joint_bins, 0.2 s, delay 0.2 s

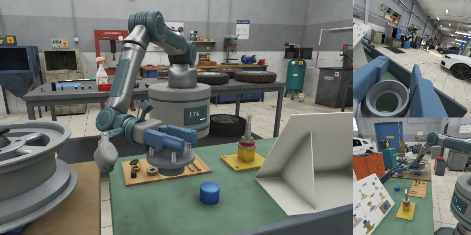R joints 52 71 75 103 79 33, 659 -423 205, 94 35 -4, 35 -94 0, 50. Torso joints 262. Base. Camera 1096 -707 418, -82 51 -27, 53 85 0

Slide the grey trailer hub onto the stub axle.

124 116 142 116 137 127 114 128 128 128 128
